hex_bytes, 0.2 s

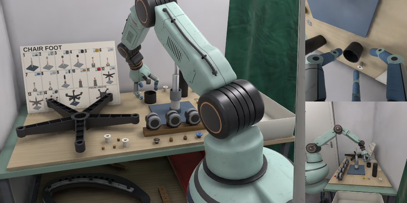R -39 494 1263, 24 90 37, -97 22 9, 76, tips 0 -46 146, 39 23 146, -40 24 147. Base. Camera 581, -1 40 92, 100 2 0

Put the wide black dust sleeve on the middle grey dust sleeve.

8057FD8AF80080080076F800800800800800800800800800800800800
